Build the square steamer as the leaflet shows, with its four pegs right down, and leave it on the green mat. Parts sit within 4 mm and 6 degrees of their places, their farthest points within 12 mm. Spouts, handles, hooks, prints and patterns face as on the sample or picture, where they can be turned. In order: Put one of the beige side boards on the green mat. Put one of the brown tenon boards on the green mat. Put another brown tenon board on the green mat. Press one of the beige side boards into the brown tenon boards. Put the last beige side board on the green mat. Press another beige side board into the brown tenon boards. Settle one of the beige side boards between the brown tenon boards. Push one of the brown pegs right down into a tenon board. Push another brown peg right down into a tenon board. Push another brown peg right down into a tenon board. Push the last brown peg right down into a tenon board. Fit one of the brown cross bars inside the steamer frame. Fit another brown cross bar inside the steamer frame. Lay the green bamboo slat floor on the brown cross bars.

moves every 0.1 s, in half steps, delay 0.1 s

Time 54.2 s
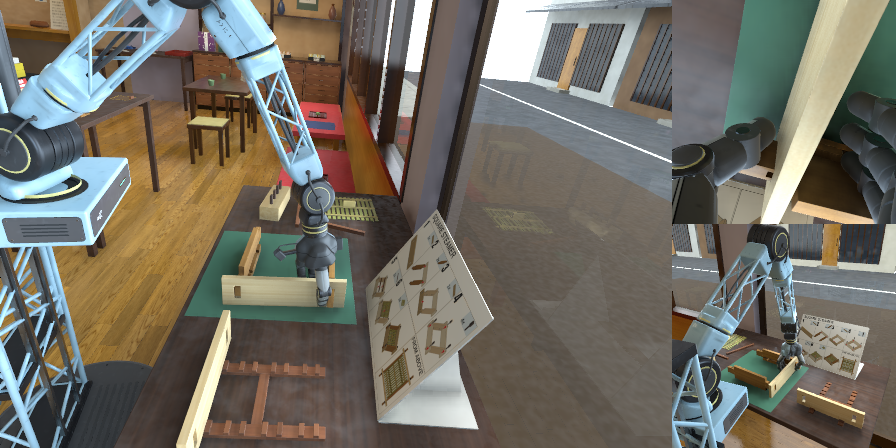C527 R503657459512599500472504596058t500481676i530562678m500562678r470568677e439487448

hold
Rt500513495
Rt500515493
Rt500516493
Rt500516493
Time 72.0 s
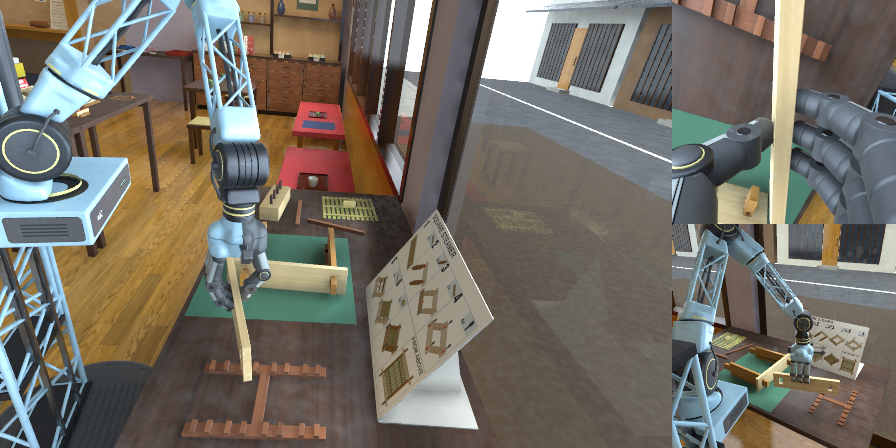C527 R459631428494600497407493463009t500481675i530514678m500514678r470513678e417474493

R515478603500472500500
R515482605500472500500
R517484607502472500500e452492545
R515486605502472500500e456494543
R515488603500472500500e457496536
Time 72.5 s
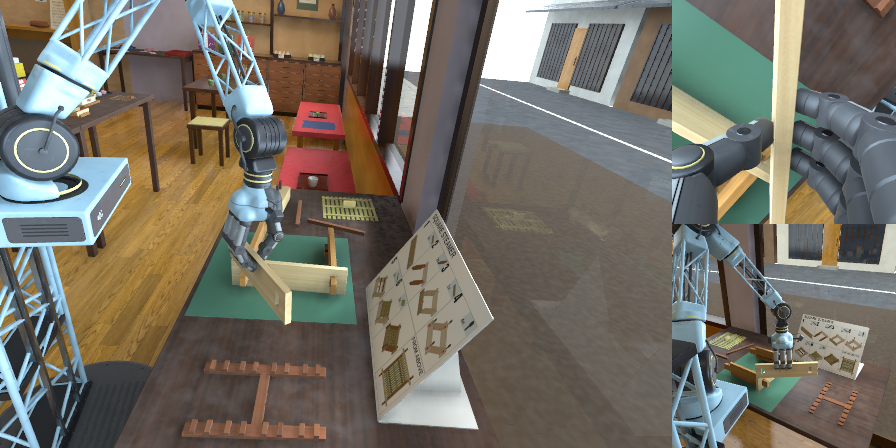C527 R463626453495600495419493442009t500481675i530514678m500514678r470513678e405471504

R515490605500470500500e460498532
R515490605502470500500
R515492605502472500500
R515494605500472500500
R515496605500472500500
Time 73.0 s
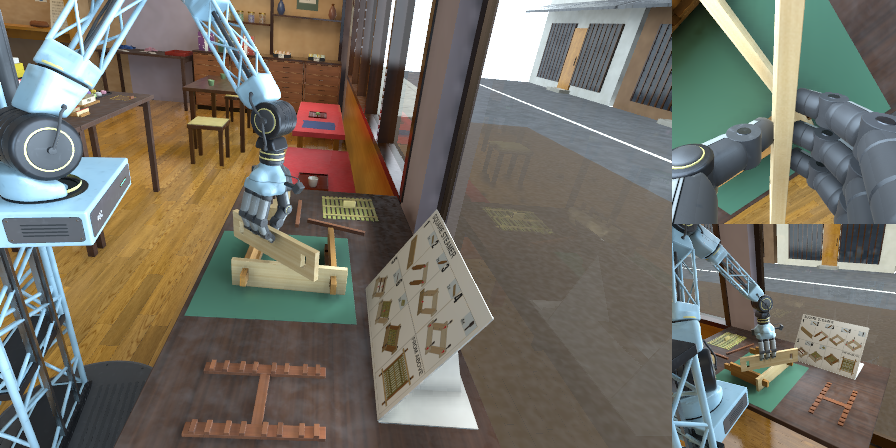C527 R467624484496600494440493421009t500481675i530514678m500514678r470513678e393471516

R515498605502472500500
R515500605502472500500
R515502605502470500500
R515504605500470500500
R515504605500472500500
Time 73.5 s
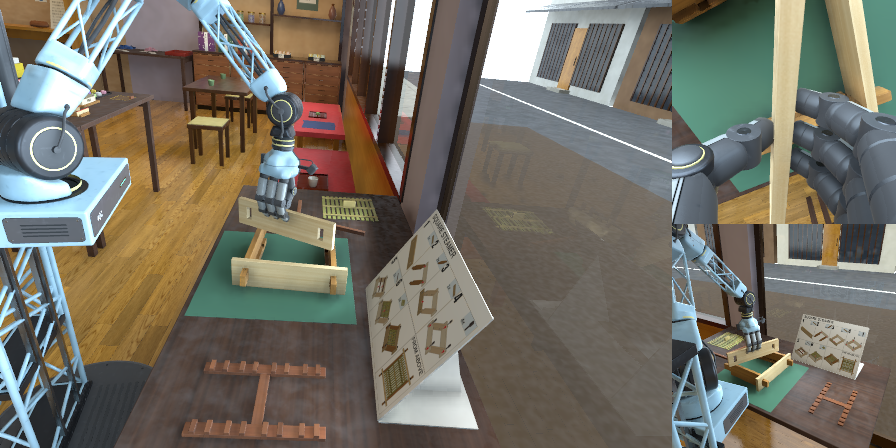C527 R471624510498600493461493408009t500481675i530514678m500514678r470513678e390474523

R515508605502472500500
R515512603502472500500r500484493
R514522599502472500500
R513536593502474500500
R510560573502480500500e519550546
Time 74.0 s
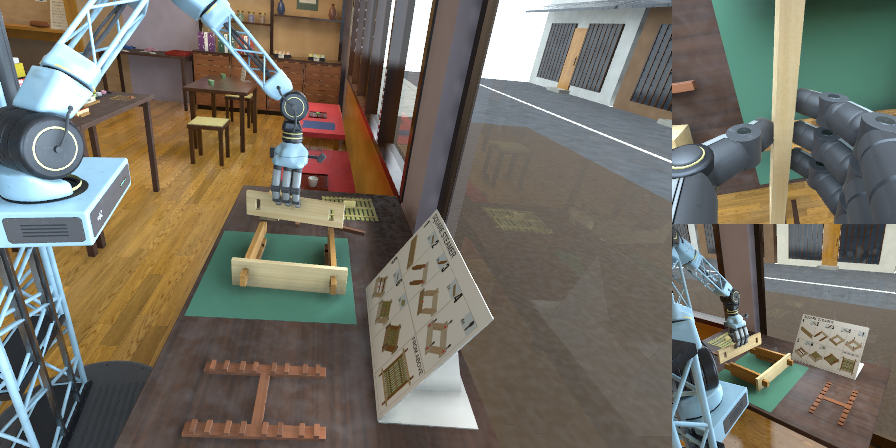C527 R475628541499600492489492401009t500481675i530514678m500514678r470513678e390484535

R507580550502486498500e527554545
R504582526
R503570506502498500500
R501554496502500500500
R499538496
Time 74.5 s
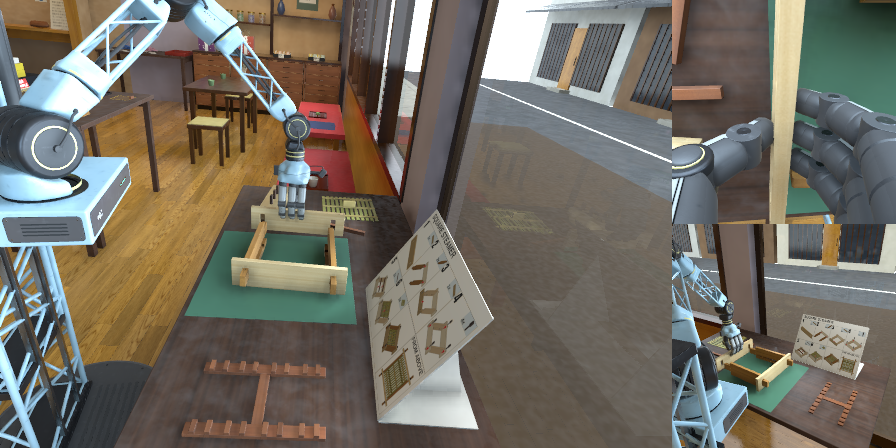C527 R476647550500600492498492400009t500481675i530514678m500513678r470513678e398496543

R500518498
hold
hold
hold
hold
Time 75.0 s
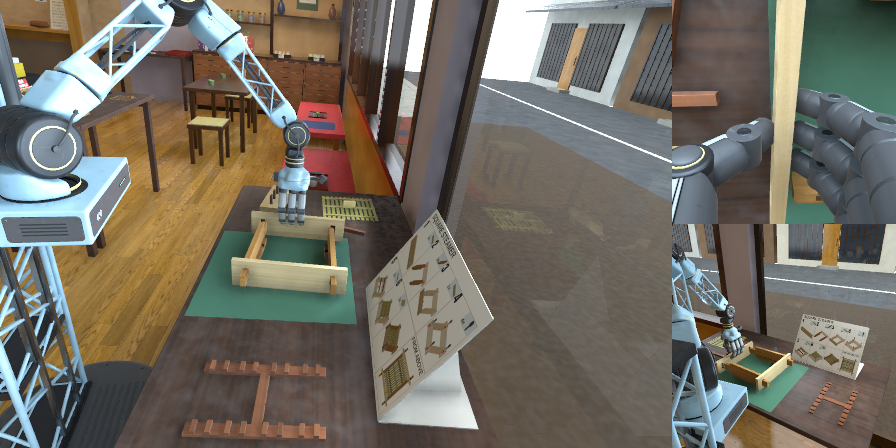C527 R477649551501600493498493400009t500482675i530514677m500514678r470513678e398496543

hold
R499518496
R499524496502500500500
R499530494
R501534492
R501540492500500502500
R499538492502500502500
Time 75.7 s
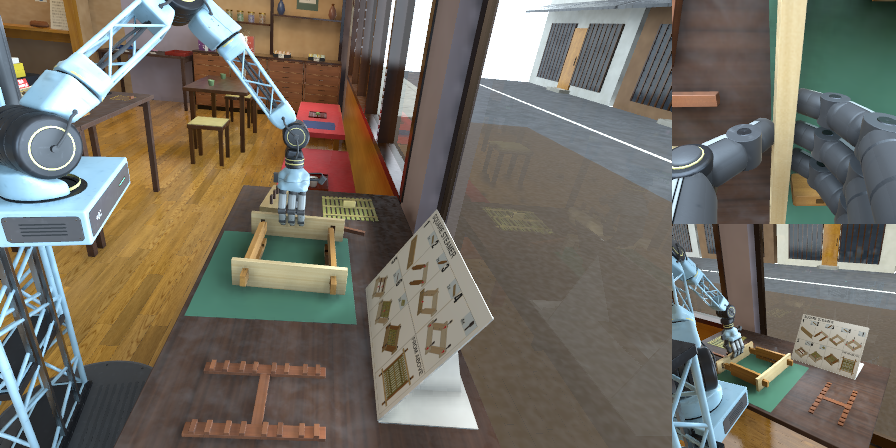C527 R477651550501600494499494400008t500482674i530514677m500514678r470513678e400497542

R499530492
hold
hold
R503524493
R507520493496500501500
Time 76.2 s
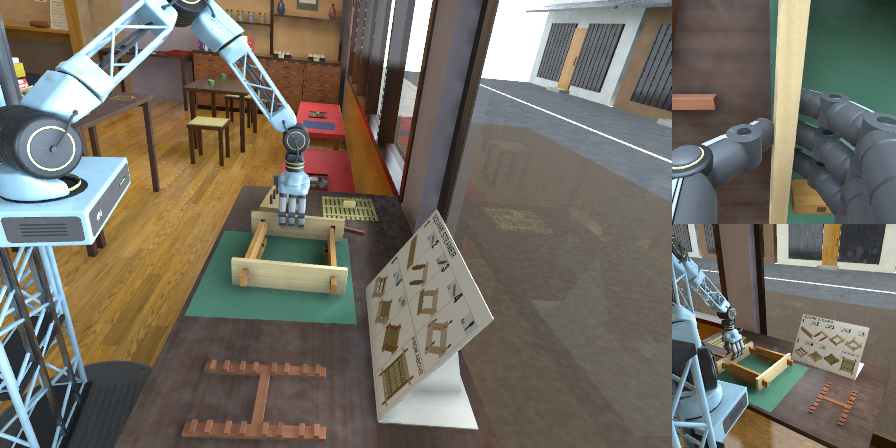C527 R477652550501600496499496400008t500482674i530514677m500514678r470513678e401496542

R511518492496498501500
R511516492496498501500
R511516490498498500500
R507514489498496500500
R504514485498494500500
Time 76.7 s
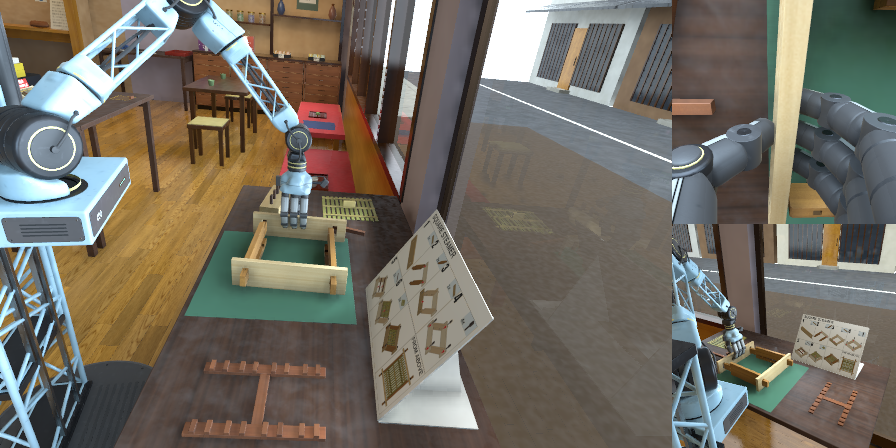C527 R479652549501600494501494400009t500482674i530515677m500514678r470513678e402498542

R502514484
R502514486
R501516490498498500500
hold
hold
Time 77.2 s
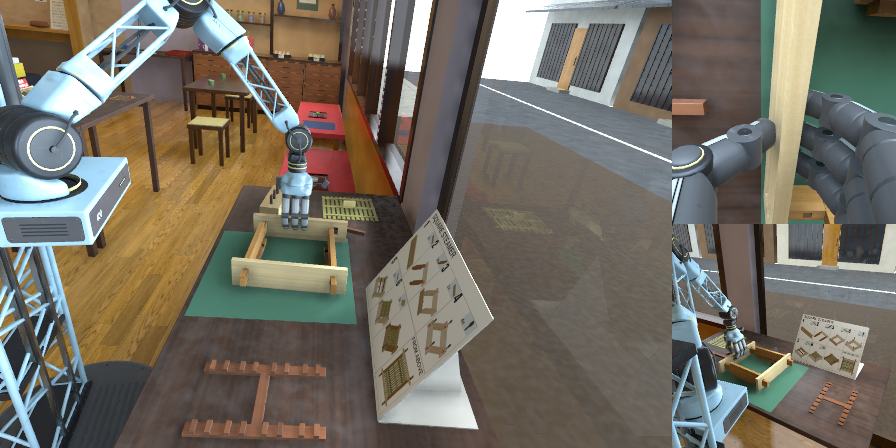C527 R479652548501600494503494400008t500483673i530516678m500514678r470513678e402497541

R499512496
hold
hold
R501510494
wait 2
R500510498496500501500
R500510502494500501500
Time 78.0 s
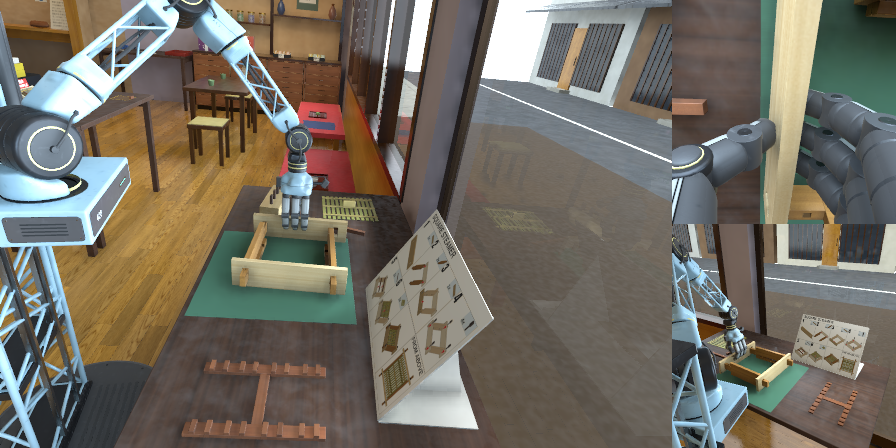C527 R479652548501600493503493400008t500483673i530516678m500515678r470513678e402497542

R499510504492500501500
R498510502492500501500
R498510502492500501500
R499510504492502501500
R499510504492502501500
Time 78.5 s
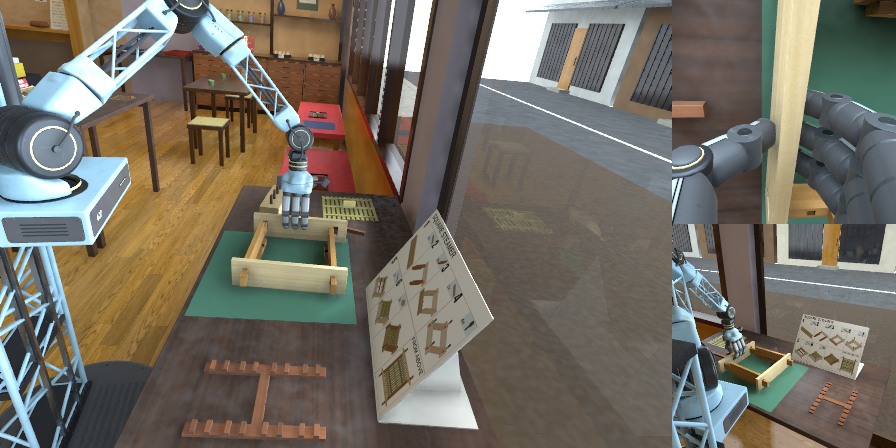C527 R479652549501599486502486401008t500483674i530516678m500515678r470513678e399501547

R499510504494500501500
hold
hold
hold
R500504500
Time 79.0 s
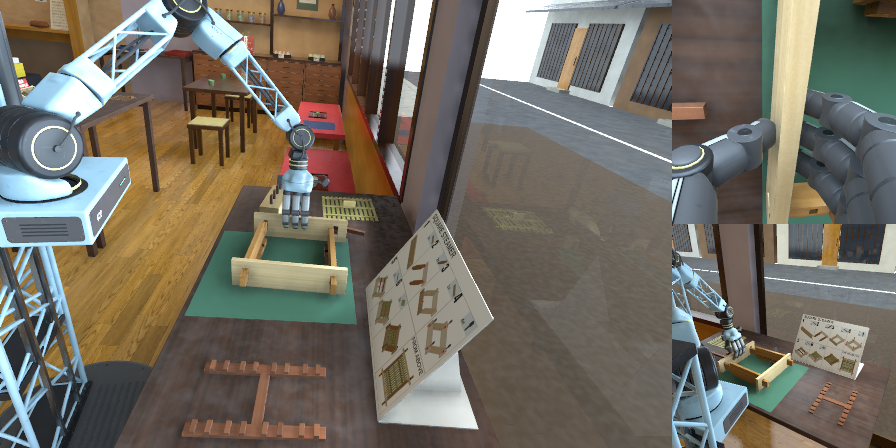C527 R479652550501599484502484401008t500483673i530516678m500515678r470514678e398503549

R500500500
R498500500
hold
R500500498
hold
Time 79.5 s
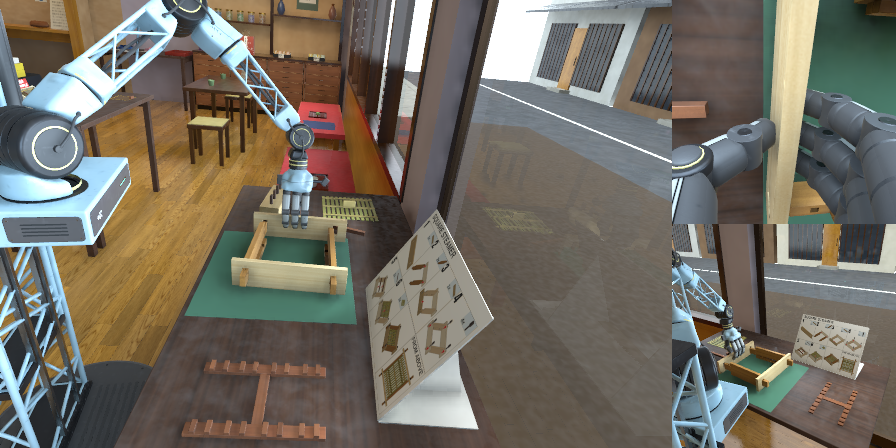C527 R479652550501599484503484401009t500483674i530516678m500515678r470514678e397503549

hold
hold
R502500498502500500500
R501500496504498499500
R501500492
R500500488502496502500
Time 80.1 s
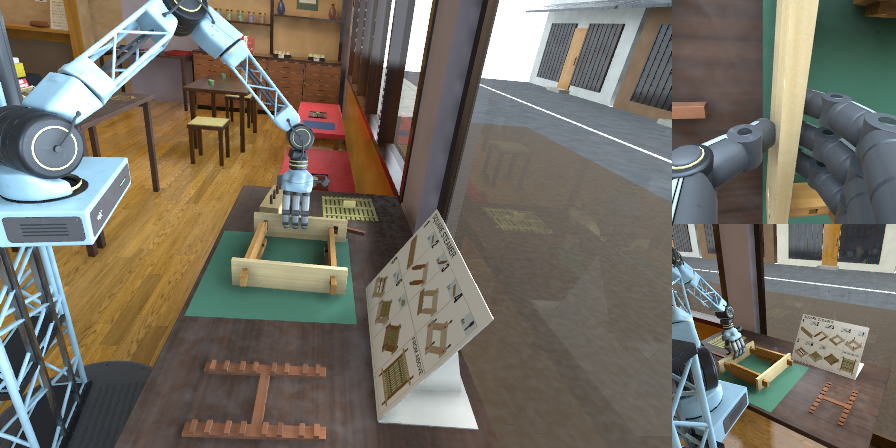C527 R479652549501599486503486401009t500483674i530516678m500515678r470514678e398501547

R500500488500496502500
hold
R500500498500498500500
hold
R500500498
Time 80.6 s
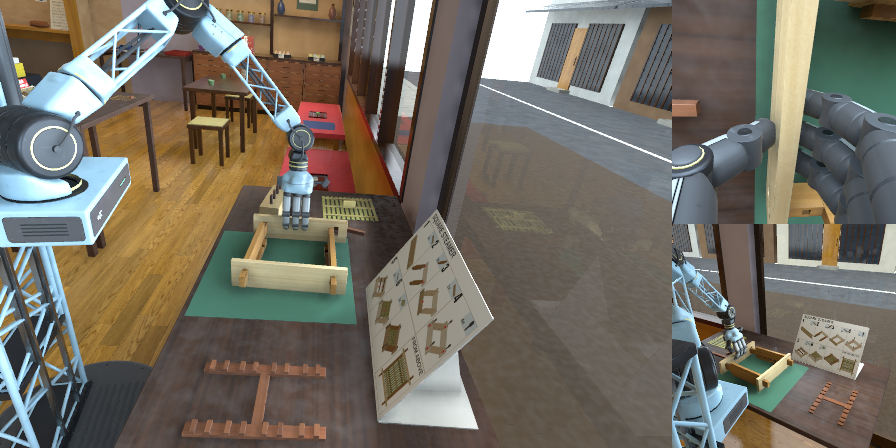C527 R479652547501599486506486401009t500483674i530516678m500515678r470514678e399500546

hold
hold
R494500499
R488500498
R484500498
R484500498
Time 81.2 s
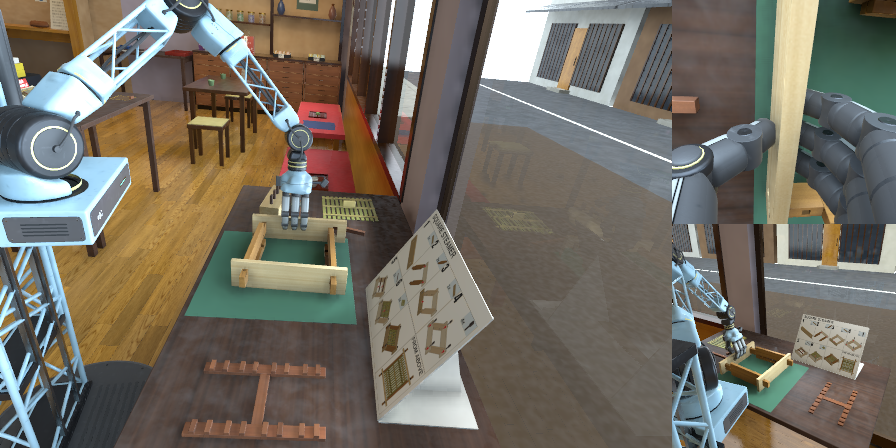C527 R478652547501599486506486401009t500483674i530516678m500515678r470514678e398499546

R486498500
R486498500
hold
hold
hold
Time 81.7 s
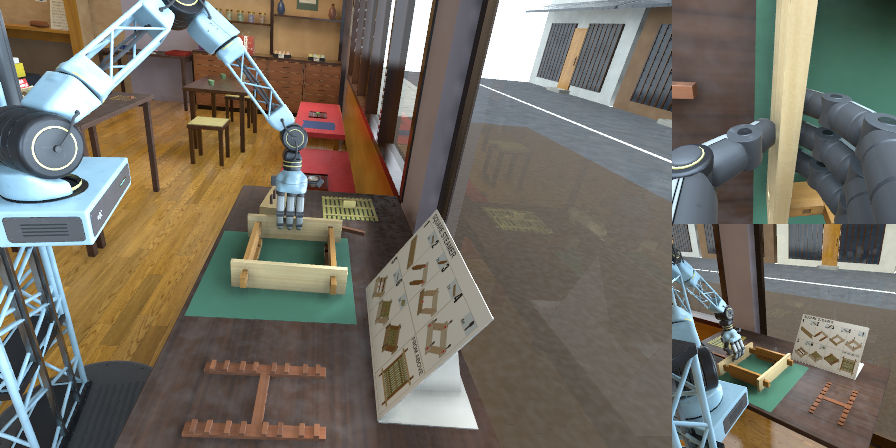C527 R475652547501599486506486401009t500483674i530516678m500515678r470514678e397498546

R499498496500502500500
R499498494
R501498492500504500500
R501498492500504502500
R501498490500504502500
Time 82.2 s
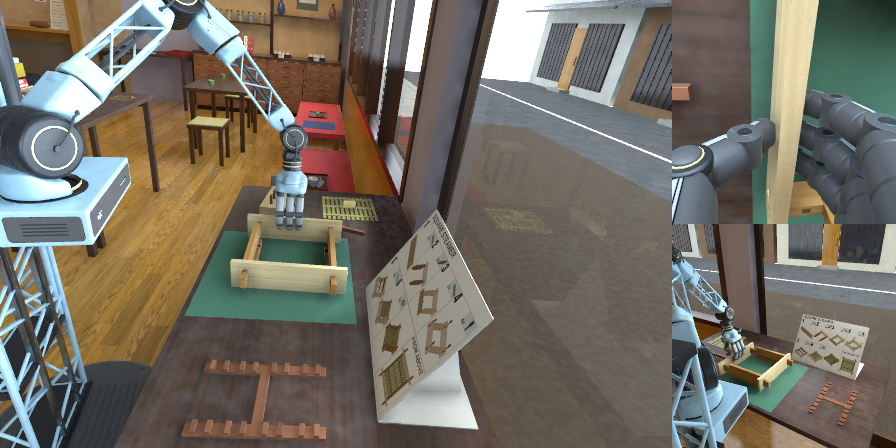C527 R475652546500599486503486401009t500483674i530516678m500515678r470514678e397498546

R499498492500504500500
R499498494
hold
hold
hold
R500500500t500519492i500490496m500488495r500487495
